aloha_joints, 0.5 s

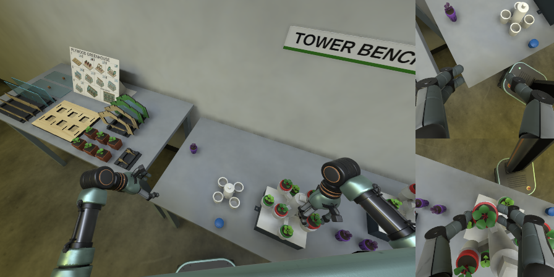R joints -19 46 112 51 -105 -67, 257 -397 949, -34 4 -94, 12 99 0, 42, tips 0 -30 146, 12 29 147, -12 29 147. L joints -5 13 103 38 -82 33, 451 200 928, 25 -43 -87, -87 -50 0, 76, tips 0 47 145, 12 -45 147, -12 -46 147. Torso joints 879. Base. Head -5 52. Camera 127 -7 1634, 61 -5 -79, -9 -100 0
[-0.080, 0.229, 1.803, 0.664, -1.426, 0.576, 0.60, 0.000, 0.047, 0.145, 0.012, -0.045, 0.147, -0.012, -0.046, 0.147, -0.329, 0.810, 1.949, 0.889, -1.831, -1.166, 0.33, 0.000, -0.030, 0.146, 0.012, 0.029, 0.147, -0.012, 0.029, 0.147, 0.879, 0.000, 0.000, 0.000, -0.088, 0.907]

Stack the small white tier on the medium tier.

[-0.080, 0.229, 1.802, 0.665, -1.426, 0.576, 0.60, 0.000, 0.047, 0.145, 0.012, -0.046, 0.147, -0.012, -0.045, 0.146, -0.312, 1.211, 2.085, 1.321, -1.733, -0.862, 0.60, 0.000, -0.047, 0.146, 0.012, 0.046, 0.147, -0.012, 0.046, 0.147, 0.879, 0.000, 0.000, 0.000, -0.088, 0.908]
